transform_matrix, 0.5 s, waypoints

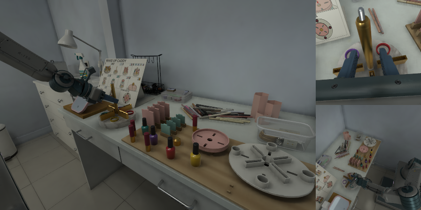R 581 237 112, 81 -18 -56, -22 -98 0, 40. Base. Camera 177 -368 349, 72 59 -37, 61 -79 -7
matrix: 0.548 -0.220 0.807 0.581 -0.127 -0.975 -0.180 0.237 0.827 -0.004 -0.562 0.112; gripper: 0.040
base: 0.000 0.000 0.000

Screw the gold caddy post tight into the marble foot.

matrix: 0.907 -0.122 0.402 0.587 -0.111 -0.992 -0.052 0.234 0.405 0.003 -0.914 0.163
